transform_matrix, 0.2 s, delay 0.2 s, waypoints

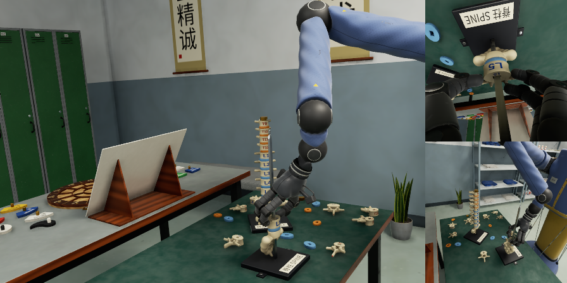R 632 146 144, 53 2 -85, 18 97 14, 44, tips 0 -35 159, 15 37 164, -15 26 159. Base. Camera 55 1116 596, 62 -77 -18, -79 -61 -7
matrix: -0.830 0.179 0.528 0.632 0.224 0.974 0.023 0.146 -0.510 0.137 -0.849 0.144; gripper: 0.044; thumb: 0.000 -0.035 0.159; index: 0.015 0.037 0.164; middle: -0.015 0.026 0.159
base: 0.000 0.000 0.000

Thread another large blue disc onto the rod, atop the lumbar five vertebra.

matrix: -0.830 0.179 0.528 0.621 0.224 0.974 0.023 0.146 -0.510 0.137 -0.849 0.170; gripper: 0.051; thumb: 0.000 -0.038 0.161; index: 0.015 0.036 0.163; middle: -0.015 0.035 0.162
